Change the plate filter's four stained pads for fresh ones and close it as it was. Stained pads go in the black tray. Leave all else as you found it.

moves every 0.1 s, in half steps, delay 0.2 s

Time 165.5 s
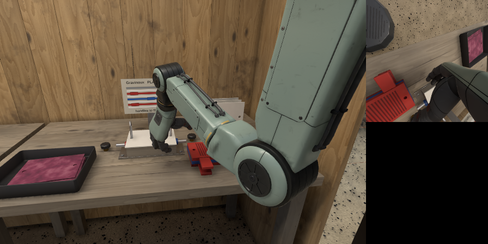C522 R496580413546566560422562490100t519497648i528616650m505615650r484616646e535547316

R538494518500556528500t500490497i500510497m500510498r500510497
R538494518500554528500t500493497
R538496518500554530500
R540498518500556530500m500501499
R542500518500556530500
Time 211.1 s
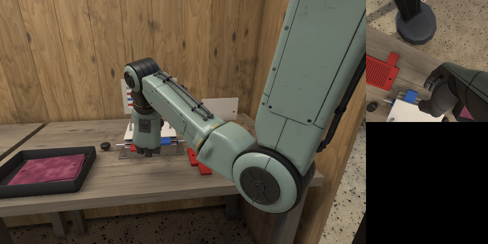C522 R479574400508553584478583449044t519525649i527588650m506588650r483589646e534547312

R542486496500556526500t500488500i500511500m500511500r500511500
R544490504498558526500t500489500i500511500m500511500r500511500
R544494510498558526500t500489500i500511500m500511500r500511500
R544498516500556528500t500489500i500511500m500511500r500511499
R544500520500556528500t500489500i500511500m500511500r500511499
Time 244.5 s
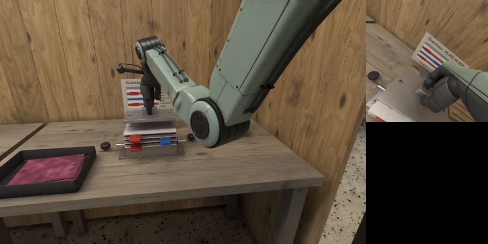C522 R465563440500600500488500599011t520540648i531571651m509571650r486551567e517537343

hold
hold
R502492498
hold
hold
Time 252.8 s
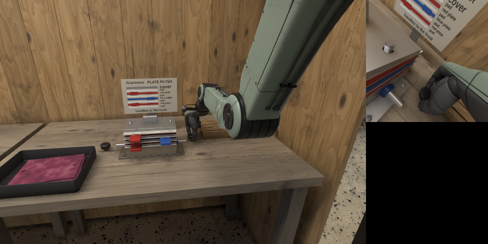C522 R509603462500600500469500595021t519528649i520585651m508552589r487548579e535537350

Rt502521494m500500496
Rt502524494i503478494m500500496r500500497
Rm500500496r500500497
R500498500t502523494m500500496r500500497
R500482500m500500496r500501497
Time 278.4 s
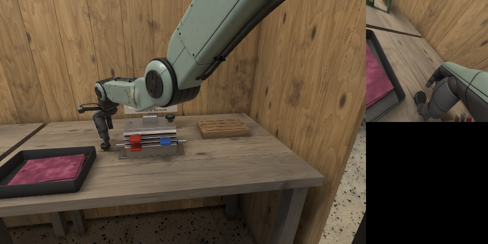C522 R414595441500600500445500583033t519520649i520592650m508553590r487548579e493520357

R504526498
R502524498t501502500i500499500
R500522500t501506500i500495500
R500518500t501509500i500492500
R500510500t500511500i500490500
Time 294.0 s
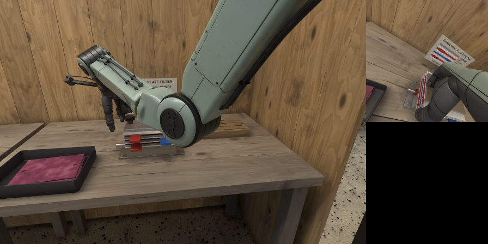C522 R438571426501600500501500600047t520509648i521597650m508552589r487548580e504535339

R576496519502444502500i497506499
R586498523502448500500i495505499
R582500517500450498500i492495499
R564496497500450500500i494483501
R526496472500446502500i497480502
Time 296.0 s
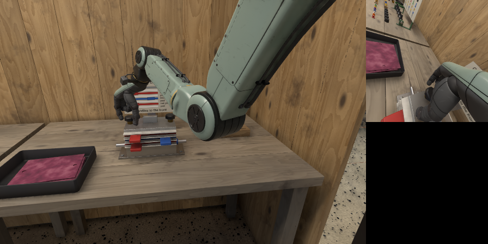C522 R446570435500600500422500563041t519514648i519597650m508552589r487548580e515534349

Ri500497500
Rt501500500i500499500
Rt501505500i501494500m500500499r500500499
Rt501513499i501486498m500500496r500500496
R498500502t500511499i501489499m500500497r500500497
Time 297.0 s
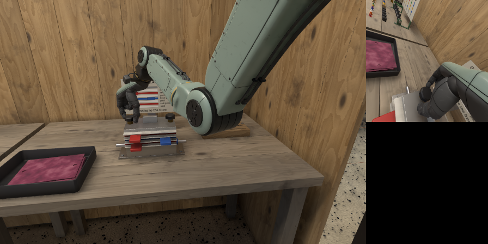C522 R446570437500600500422500563041t520515649i520597650m508552588r487548579e515534350

R512500494
R522500492
R534500492
R546500499
R550502499
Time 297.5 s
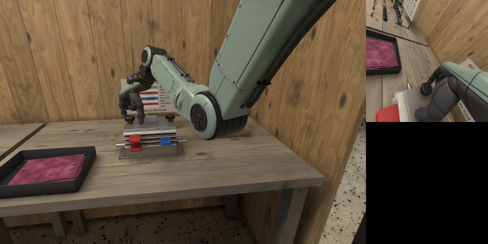C522 R451570435499600500422499563052t520509649i520608649m508552589r487548580e518536347

R542502486i500490501
R524502470i501488501
R504502458i503487501
R483502450i504487501
R463504446i504489501
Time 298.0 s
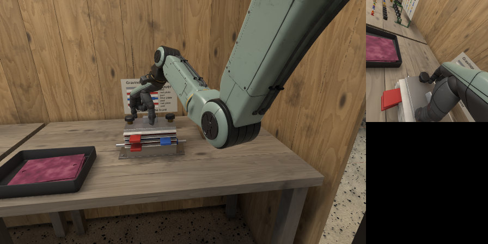C522 R460570433500600501424499565052t520509649i517607649m508552589r487548580e523539342

R445506449i504494501
R432506455
R448504479i502508501
R476502488i499507500
R488500498i498507500
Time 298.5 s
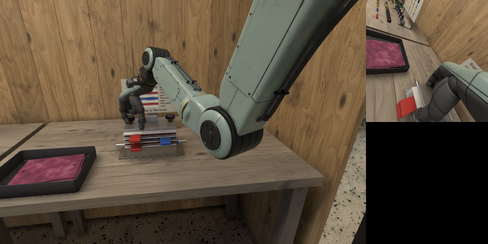C522 R449570422500600501423500563046t520509649i521596650m508552589r487548580e520540338

R480498516
R472498532
R478500544
R493502552t500505500i500498499
R509500554t500508500i500495499
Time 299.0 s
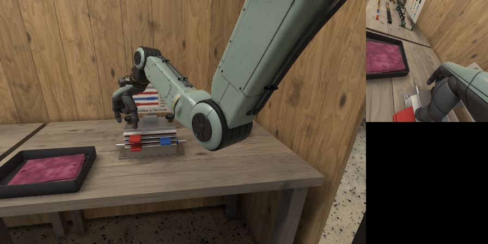C522 R444570428500600500422500563049t520509649i520603650m508552589r487548580e516537344

R518498542t500511500i500492500
R510496518t500505500
R500498502t500503500i500495500
hold
Rt500509499i501491499m500500498r500500498
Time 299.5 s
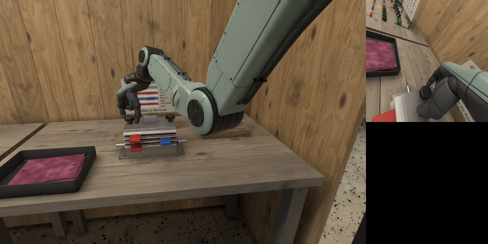C522 R446570437500600500422500563036t520518649i520594650m508552589r487548580e515534350

R500500500500498500500t500502500i500498500m500500501r500501500
R500500500500484500500t500505500i500494500m499500500r500500499
R500498500500468500500t500497500i500502500m500500501r500500501
R498498502500452500500i500502500
R498500502500442500500t500501500i500501500
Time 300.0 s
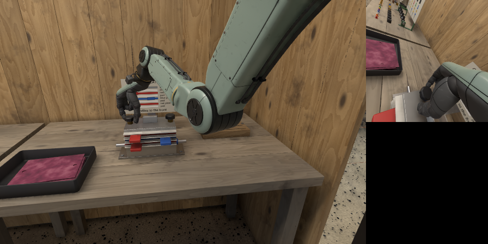C522 R446570437500600500415500553028t520523648i520589650m508552589r487549579e515533352

R498498504500438500500t500505500i500501500
R496498502500438500500t500509500
R498498502498450500500t500511500
R498498500498464500500t500501500i500497500
R498500500500480500500t500511497i501486498m500500498r500500498
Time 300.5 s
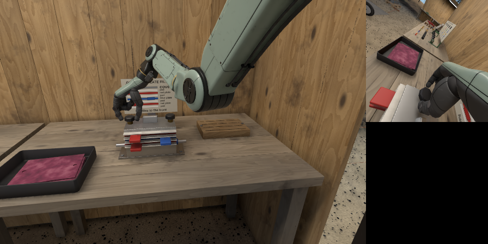C522 R445570438500600500400500500025t520528649i520591650m508552589r487549580e512524365

Rt501523493i503474494m500500496r500500496
Rt502534489i505468490
Rm500500496r500500496
Rt502535488i505469490m500500496r500500497
Rm500500496r500500497
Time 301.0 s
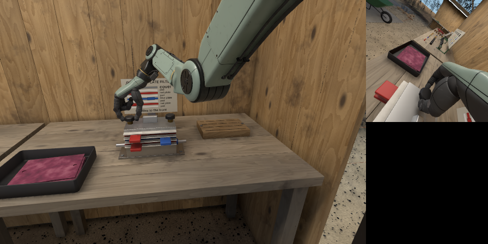C522 R445570438500600500400500491019t521530648i521583649m508552585r487549575e511521368

Rm500500496r500501497
Rm500500496r500501497
hold
Rm500500497r500501497
hold
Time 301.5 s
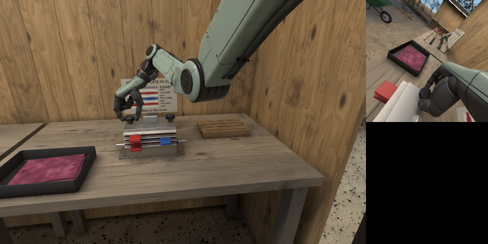C522 R445570438500600500400500492019t522530648i522583649m508553579r487550571e512521368

Rm500501498r500501498
R496500500500504500500
R496500500500520500500
R498500500500536500500
R498500500500544500500
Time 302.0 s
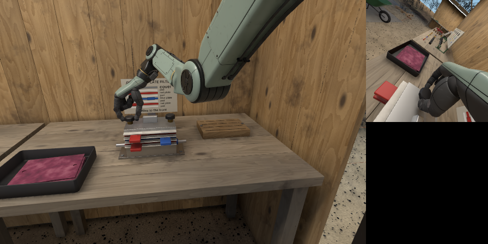C522 R445570438500600500400500498019t521530648i523583649m508554576r487551568e512523366

R496500502500546500500t506535488r500501499
R496500504502548500500t510535488
R498500504502546500500
R498500506502536500500t516535488
R500502502500498500500t518535488
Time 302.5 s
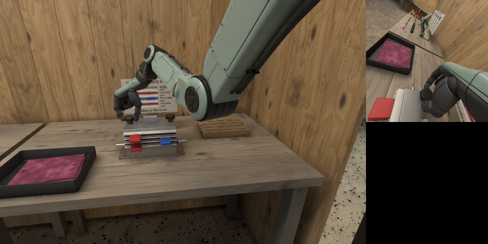C522 R445570437500600499407500537018t511531647i525582649m508554576r487552567e514530356

R500500500t520535488
hold
hold
Rt519536487
Rt516533490i501471490
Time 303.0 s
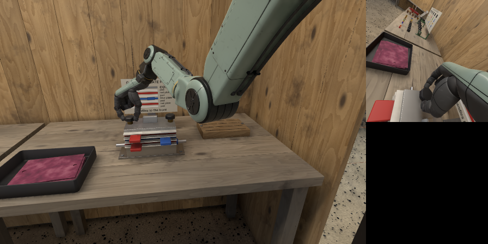C522 R445570437500600499406500535019t513530648i524582649m508554576r487552567e514530357

Rt509515497i500488497
Rt500499500i500500501
R500500500i500501500
hold
R500500500t501500500i500500499
Rt501499500i500501500
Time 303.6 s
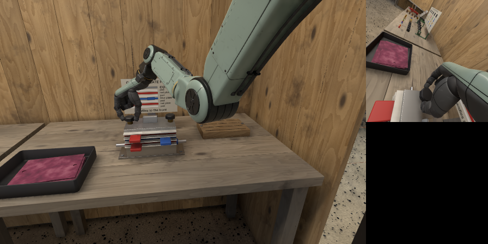C522 R445570437500600499407500536022t512528648i524584650m508554576r487552567e514530357

Rt502494500i500506500m500500502r500499502
Rt505490500i498511500m500499507r500498506
Rt505493500i496509500m500500507r500497508
R500494500t504498500i496504500m500500507r500498508
R500476498i497499500m500500507r500499506
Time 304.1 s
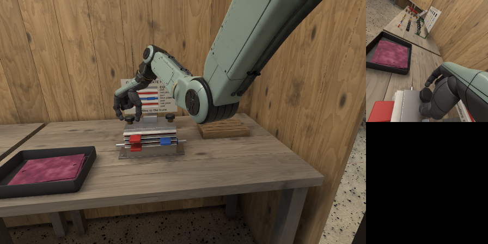C522 R445570437500600499407500536035t517519648i523594650m508553582r487549573e514530357

R500456492500504500500t502497501i499503500r500500504
R502446476500512500500t501493501i499507500
R504442458500518500500t501490500i500510500
R507440442500526500500t500489500i500511500m500500501r500500501
R507440430498532498500t500488500i500511500
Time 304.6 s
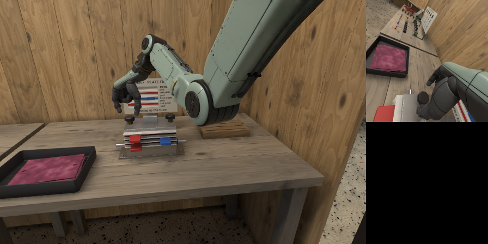C522 R445559432499600500410499544044t519514649i519601650m508553589r487549579e514532353

R507440424498536498500t500488500i500511500
R507442424500536498500t500489500i500511500
R505452438500528500500t500489500i500510500
R502468458498518500500t500489499i500509498
R502484478498510498500t500492499i500506499
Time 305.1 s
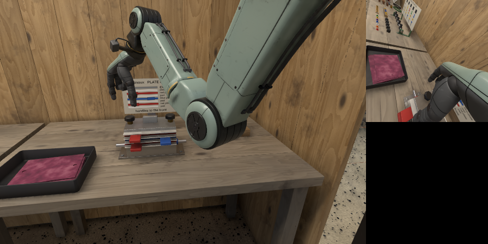C522 R447543413499600501428499569072t519495649i519619650m508553589r487549580e514538341

R502496494498504498500
hold
hold
hold
hold
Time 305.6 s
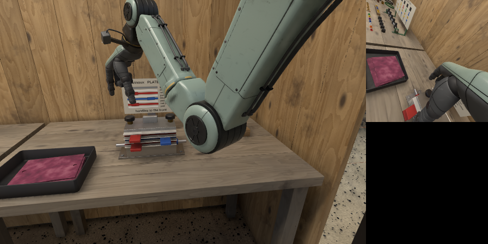C522 R448541410500600500431500573082t519487648i519625648m508553589r487549580e514538340

hold
hold
hold
hold
hold
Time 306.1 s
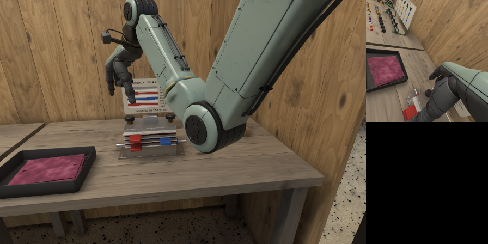C522 R448541410500600500431500573082t519487648i519625648m508553589r487549580e514538340

hold
hold
hold
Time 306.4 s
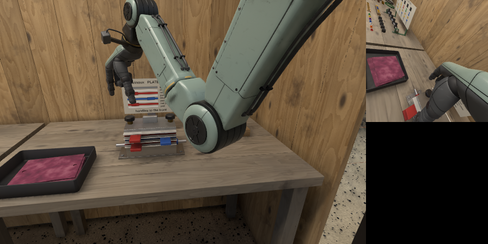C522 R448541410500600500431500573082t519487648i519625648m508553589r487549580e514538340

hold
hold
hold
hold
hold
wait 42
done
